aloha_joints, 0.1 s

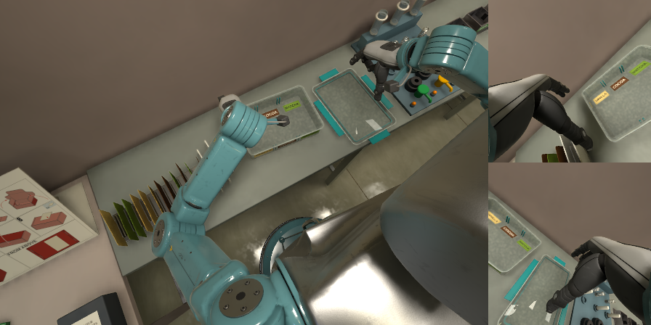R joints 38 45 -29 141 36 -105 53, 417 -222 187, 0 0 -100, 100 0 0, 72, tips 15 -12 123, 15 105 124, 6 44 76. L joints 42 24 -43 126 16 -107 51, 458 119 144, 0 0 -100, -100 0 0, 96, tips 15 12 123, 21 -106 124, 4 -106 125. Torso joints 311. Base. Camera 134 204 786, 32 -9 -94, -40 -91 -5
[0.732, 0.411, -0.758, 2.193, 0.283, -1.866, 0.894, 1.00, 0.015, 0.012, 0.123, 0.021, -0.106, 0.124, 0.004, -0.106, 0.125, 0.661, 0.789, -0.507, 2.454, 0.626, -1.839, 0.917, 0.75, 0.015, -0.012, 0.123, 0.015, 0.105, 0.124, 0.006, 0.044, 0.076, 0.311, 0.000, 0.000, 0.000]

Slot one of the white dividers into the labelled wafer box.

[0.730, 0.417, -0.755, 2.197, 0.290, -1.860, 0.887, 1.00, 0.015, 0.009, 0.124, 0.021, -0.103, 0.125, 0.004, -0.102, 0.125, 0.660, 0.792, -0.504, 2.454, 0.632, -1.832, 0.910, 0.69, 0.015, -0.008, 0.124, 0.015, 0.096, 0.126, 0.006, 0.044, 0.075, 0.311, 0.000, 0.000, 0.000]
